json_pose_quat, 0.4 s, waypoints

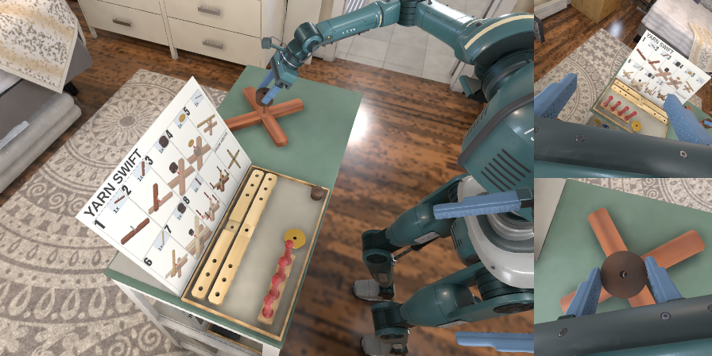R 555 -395 101, 54 11 -83, 20 -98 1, 54. L 335 298 463, 86 -9 -50, 1 -98 21, 110. Base. Camera 523 434 777, 1 -60 -80, -100 -5 2
{"right": {"position": [0.555, -0.395, 0.101], "rotation": [0.026, -0.953, -0.098, -0.286], "gripper": 0.054}, "left": {"position": [0.335, 0.298, 0.463], "rotation": [0.086, 0.863, 0.057, 0.494], "gripper": 0.110}, "base": [0.000, 0.000, 0.000]}

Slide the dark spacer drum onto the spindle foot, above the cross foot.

{"right": {"position": [0.554, -0.394, 0.091], "rotation": [0.026, -0.953, -0.098, -0.287], "gripper": 0.044}}
